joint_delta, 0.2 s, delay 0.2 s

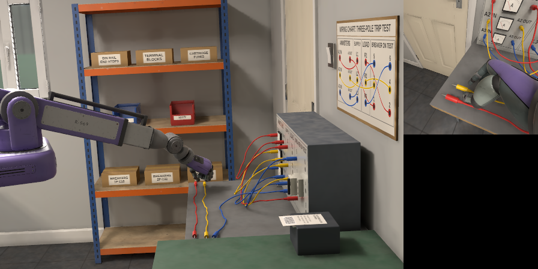R joints -10 70 87 8 -26 35, 713 164 835, 14 48 -87, 94 -34 -4, 5, tips 15 30 122, 16 65 122, 6 36 87, -8 32 79, -18 32 71. Torso joints 697. Base. Camera 26 -1797 1391, 33 93 -18, 94 -34 -5

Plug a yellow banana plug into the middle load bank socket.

R493484517492517511498t500502500i500501500m500500499r500500500l500500500 B500500500
